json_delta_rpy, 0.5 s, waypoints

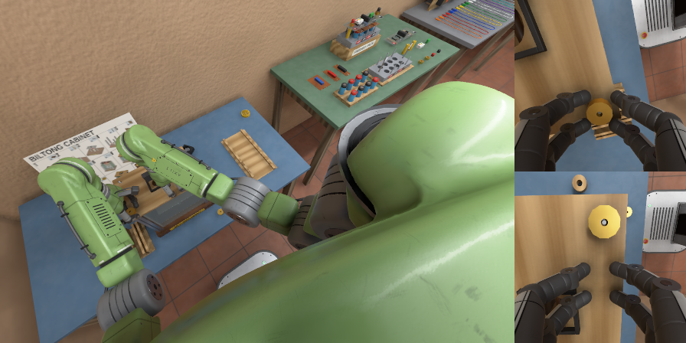R 497 44 1014, 0 1 -100, -100 -2 0, 20, tips 18 -18 146, 18 18 146, -18 18 147, -18 -18 147. L 489 205 1017, 0 1 -100, -96 28 0, 21, tips 19 18 147, 18 -18 147, -18 -18 147, -18 18 147. Base. Camera 84 -36 1674, 39 -26 -88, -56 -83 0

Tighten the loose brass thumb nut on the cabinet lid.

{"right": {"position": {"x": -2.4, "y": -1.1, "z": -11.0}, "rotation": {"roll": -0.5, "pitch": 0.3, "yaw": -0.1}, "grip": 0.21, "thumb": {"thumb_x": 0.7, "thumb_y": 0.4, "thumb_z": 0.0}, "index": {"index_x": 0.0, "index_y": 6.7, "index_z": 2.3}, "middle": {"middle_x": 0.0, "middle_y": -2.9, "middle_z": 0.1}, "ring": {"ring_x": 0.0, "ring_y": 0.0, "ring_z": 1.0}}, "left": {"position": {"x": 1.1, "y": 0.1, "z": -0.9}, "rotation": {"roll": -0.2, "pitch": -0.2, "yaw": 59.5}, "grip": 0.14, "thumb": {"thumb_x": 0.0, "thumb_y": -3.0, "thumb_z": 0.0}, "index": {"index_x": 0.0, "index_y": 2.0, "index_z": 0.0}, "middle": {"middle_x": 0.0, "middle_y": 2.0, "middle_z": 0.0}, "ring": {"ring_x": 0.0, "ring_y": -2.0, "ring_z": 0.0}}, "base": {"forward": 0.5, "left": 0.1, "turn_left": 0.0}}
